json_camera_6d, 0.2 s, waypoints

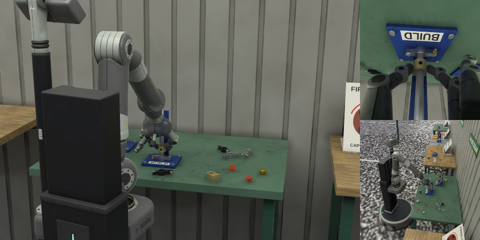R -74 105 2150, 12 64 76, -98 -7 21, 25, tips 0 -26 175, 30 102 174, 0 23 178, -30 94 177. Base. Camera 757, 1 -96 -27
{"arm": {"position": [-0.074, 0.105, 2.150], "rotation": [-0.187, 0.768, -0.612, -0.975, -0.071, 0.209], "gripper": 0.025, "thumb": [0.000, -0.026, 0.175], "index": [0.030, 0.102, 0.174], "middle": [0.000, 0.023, 0.178], "ring": [-0.030, 0.094, 0.177]}, "base": [0.000, 0.000, 0.000]}

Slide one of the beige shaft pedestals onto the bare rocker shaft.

{"arm": {"position": [-0.074, 0.119, 2.154], "rotation": [-0.186, 0.769, -0.611, -0.976, -0.071, 0.207], "gripper": 0.011, "thumb": [0.000, -0.017, 0.173], "index": [0.030, 0.108, 0.170], "middle": [0.000, 0.010, 0.173], "ring": [-0.030, 0.094, 0.177]}, "base": [0.000, 0.000, 0.001]}
